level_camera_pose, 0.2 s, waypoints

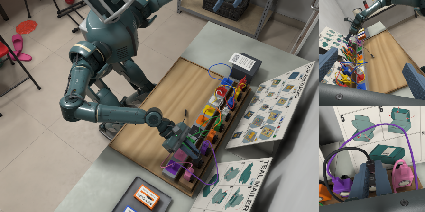R 136 936 401, 74 48 -48, -54 -1 -84, 12. L 301 777 1054, -58 19 -79, -56 61 56, 110. Base. Camera 1081, 0 84 55, 100 0 0
R534734350574548452446499416012 L575694513442519421444561556110 B500500500

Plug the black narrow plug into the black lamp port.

R534734351574548452446499416000 L575694513442519421443561556110
